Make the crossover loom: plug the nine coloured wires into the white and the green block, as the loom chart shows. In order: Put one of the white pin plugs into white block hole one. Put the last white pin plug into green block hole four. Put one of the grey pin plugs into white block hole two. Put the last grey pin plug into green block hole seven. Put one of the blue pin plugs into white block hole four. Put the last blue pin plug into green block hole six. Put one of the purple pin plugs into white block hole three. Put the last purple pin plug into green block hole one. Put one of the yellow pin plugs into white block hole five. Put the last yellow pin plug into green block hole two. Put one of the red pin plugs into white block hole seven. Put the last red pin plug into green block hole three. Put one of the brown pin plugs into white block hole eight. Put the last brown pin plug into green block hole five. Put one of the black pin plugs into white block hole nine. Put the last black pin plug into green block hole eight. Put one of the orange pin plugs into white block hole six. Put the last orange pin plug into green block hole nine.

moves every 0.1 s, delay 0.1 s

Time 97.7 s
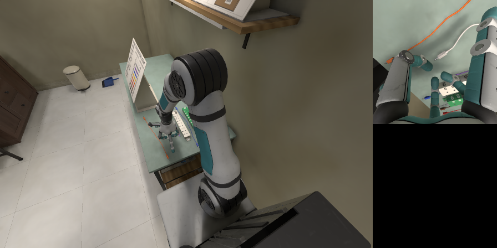C551 R473682370500600500582500557025t500479632i611464631m512517633r488517632l387463629e507541314 E475551

hold
R496507505500499500500
R492516511500498500500
R491521513500497500500
R492521511
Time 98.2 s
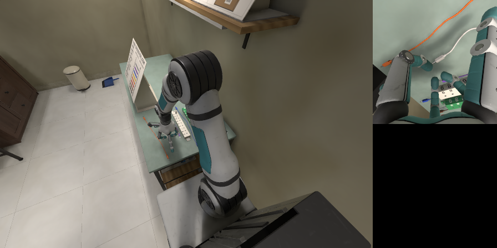C551 R470687373500600500581500558025t500479632i611464631m512517633r488517632l387463629e503546320 E475551

R496518506500499501500
R500513501
R501507499
hold
hold
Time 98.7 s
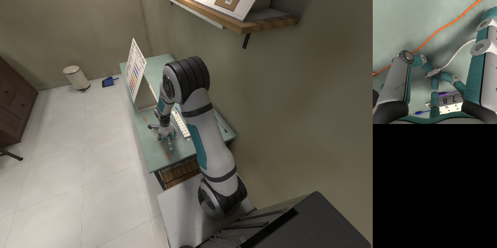C551 R468695376500600500580500560025t500479632i611464631m512517633r488517632l387463629e501550325 E475551

Rt500501500m499498500r501499500
Rt500505500m497496500r503496500
Rm497496500
Rt500505500m497496500r503496500
Rt500504500m497496500r503496500
Rt500504500m497496500r503496500
